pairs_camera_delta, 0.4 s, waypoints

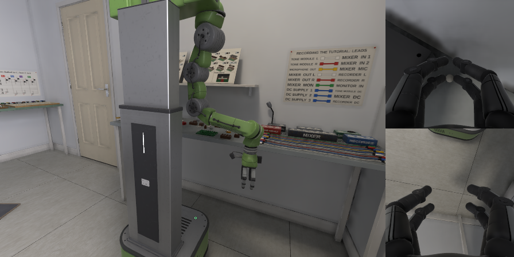R 259 254 851, -2 97 24, 23 -23 95, 60, tips 18 -38 147, 18 38 147, -18 38 147, -18 -38 147. L -194 -161 1751, -5 60 79, 100 1 6, 5, tips 18 11 146, 18 -10 146, -18 -14 147, -18 15 147. Base. Camera 1107, 2 -97 -24

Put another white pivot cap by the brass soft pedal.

R: position x=+0 y=+0 z=+0 rotation rx=+0.1 ry=+0.0 rz=+0.0 thumb thumb_x=+0 thumb_y=+0 thumb_z=+0 index index_x=+0 index_y=+0 index_z=+0 middle middle_x=+0 middle_y=+0 middle_z=+0 ring ring_x=+0 ring_y=+0 ring_z=+0 | L: position x=+0 y=-14 z=-6 rotation rx=+5.1 ry=+0.1 rz=+0.3 grip=+6 thumb thumb_x=+0 thumb_y=+2 thumb_z=+1 index index_x=+0 index_y=-4 index_z=+1 middle middle_x=+0 middle_y=+1 middle_z=+0 ring ring_x=+0 ring_y=-1 ring_z=+0
